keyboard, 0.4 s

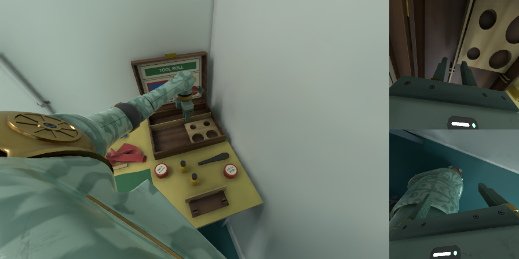R 228 780 -111, 0 100 0, 75 0 -66, 110. L -44 553 570, 0 100 0, 31 0 -95, 33. Base. Head 41 49. Camera 1387, 0 75 66, 100 0 0

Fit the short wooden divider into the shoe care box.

L> d7 r44 s32
